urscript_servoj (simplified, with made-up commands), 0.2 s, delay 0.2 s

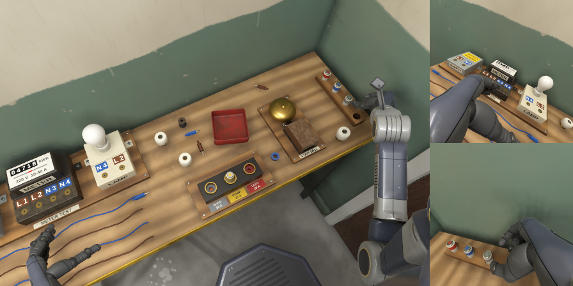R joints 18 -4 16 110 -13 -56 73, 426 -460 93, 64 1 -77, 1 -100 -1, 19, tips 15 22 124, 15 70 125, 7 43 74, -10 41 66, -21 39 59. L joints -58 -8 117 110 61 -78 12, 401 401 171, 56 -60 -58, -73 -69 0, 96, tips 15 12 123, 21 -106 124, 4 -106 125, -13 -107 122, -28 -104 102. Torso joints 679. Base. Camera 169 142 854, 39 -17 -90, -45 -89 -2
right: servoj([0.3108, -0.0719, 0.2806, 1.9191, -0.2335, -0.9746, 1.2673])
right: rq_move(203)
right: set_thumb([0.015, 0.022, 0.124])
right: set_index([0.015, 0.070, 0.125])
right: set_middle([0.007, 0.043, 0.074])
right: set_ring([-0.010, 0.041, 0.066])
right: set_little([-0.021, 0.039, 0.059])
left: servoj([-1.0049, -0.1472, 2.0479, 1.9155, 1.0580, -1.3548, 0.2130])
left: rq_move(0)
left: set_thumb([0.015, 0.012, 0.123])
left: set_index([0.021, -0.106, 0.124])
left: set_middle([0.004, -0.106, 0.125])
left: set_ring([-0.013, -0.107, 0.122])
left: set_little([-0.028, -0.104, 0.102])
set_torso([0.679])
set_base([0.000, 0.000, 0.0000])

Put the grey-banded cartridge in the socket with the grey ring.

right: servoj([0.3104, -0.0609, 0.2783, 1.8788, -0.2585, -0.9462, 1.2856])
right: rq_move(204)
right: set_thumb([0.016, 0.023, 0.124])
right: set_index([0.015, 0.069, 0.125])
right: set_ring([-0.010, 0.040, 0.065])
right: set_little([-0.022, 0.039, 0.059])
